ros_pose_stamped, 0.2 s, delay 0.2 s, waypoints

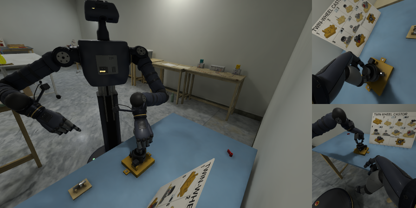R 395 -213 146, -31 53 -79, 87 50 0, 45, tips 15 5 124, 15 88 125, 6 43 74, -10 40 66, -21 39 59. L 590 49 86, 0 1 -100, -99 13 0, 10, tips 16 -28 124, 15 -64 125, 7 -44 69, -10 -40 61, -21 -40 55. Base. Camera 1045 -106 549, -81 40 -44, 42 91 5
right_pose: {position: {x: 0.3949, y: -0.2133, z: 0.1464}, orientation: {x: -0.473, y: -0.819, z: -0.163, w: 0.281}}
right_gripper: {position: 0.0451}
right_thumb: {thumb_x: 0.0152, thumb_y: 0.0053, thumb_z: 0.1245}
right_index: {index_x: 0.0151, index_y: 0.0875, index_z: 0.1254}
right_middle: {middle_x: 0.0064, middle_y: 0.0432, middle_z: 0.0739}
right_ring: {ring_x: -0.0098, ring_y: 0.0402, ring_z: 0.0660}
right_little: {little_x: -0.0215, little_y: 0.0387, little_z: 0.0591}
left_pose: {position: {x: 0.5899, y: 0.0488, z: 0.0862}, orientation: {x: -0.661, y: 0.750, z: 0.004, w: 0.003}}
left_gripper: {position: 0.0104}
left_thumb: {thumb_x: 0.0162, thumb_y: -0.0283, thumb_z: 0.1241}
left_index: {index_x: 0.0155, index_y: -0.0638, index_z: 0.1253}
left_middle: {middle_x: 0.0067, middle_y: -0.0437, middle_z: 0.0693}
left_ring: {ring_x: -0.0098, ring_y: -0.0402, ring_z: 0.0613}
left_little: {little_x: -0.0206, little_y: -0.0396, little_z: 0.0553}
base: {forward: 0.0000, left: 0.0000, turn_left: 0.000}

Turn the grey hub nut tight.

right_pose: {position: {x: 0.3957, y: -0.2135, z: 0.1463}, orientation: {x: -0.475, y: -0.818, z: -0.164, w: 0.280}}
right_gripper: {position: 0.0458}
right_thumb: {thumb_x: 0.0152, thumb_y: 0.0045, thumb_z: 0.1245}
right_index: {index_x: 0.0151, index_y: 0.0877, index_z: 0.1254}
right_middle: {middle_x: 0.0064, middle_y: 0.0437, middle_z: 0.0733}
right_ring: {ring_x: -0.0098, ring_y: 0.0403, ring_z: 0.0658}
right_little: {little_x: -0.0210, little_y: 0.0387, little_z: 0.0588}
left_pose: {position: {x: 0.5914, y: 0.0463, z: 0.0861}, orientation: {x: -0.300, y: 0.954, z: 0.001, w: 0.000}}
left_gripper: {position: 0.0000}
left_thumb: {thumb_x: 0.0165, thumb_y: -0.0405, thumb_z: 0.1212}
left_index: {index_x: 0.0172, index_y: -0.0517, index_z: 0.1219}
left_middle: {middle_x: 0.0067, middle_y: -0.0438, middle_z: 0.0649}
left_ring: {ring_x: -0.0098, ring_y: -0.0406, ring_z: 0.0583}
left_little: {little_x: -0.0209, little_y: -0.0400, little_z: 0.0523}
